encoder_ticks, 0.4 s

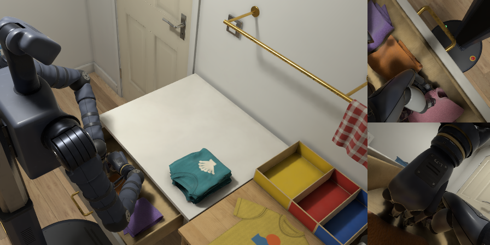R joints 9 18 -52 75 111 -44 -107, 323 82 715, 0 62 -79, 0 79 62, 6, tips 17 34 125, 22 55 127, 4 54 127, -13 51 122, -28 52 110. L joints 56 13 -121 104 47 -75 19, 235 82 714, 0 71 -70, 0 70 71, 8, tips 14 -29 125, 23 -51 126, 4 -52 125, -13 -50 121, -28 -86 110. Torso joints 751. Base. Camera -204 -979 2095, 49 53 -69, 77 -64 6
2151,2250,1459,2902,3309,1546,831,6,17,34,125,22,55,127,4,54,127,-13,51,122,-28,52,110,2684,2198,668,3227,2588,1200,2267,8,14,-29,125,23,-51,126,4,-52,125,-13,-50,121,-28,-86,110,751,0,0,2048

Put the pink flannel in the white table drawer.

2155,2257,1452,2919,3296,1557,854,31,15,24,124,21,71,125,4,69,125,-13,68,121,-28,70,110,2688,2205,671,3240,2584,1203,2269,30,15,-25,124,21,-70,125,4,-69,125,-13,-68,122,-27,-71,109,751,0,0,2048
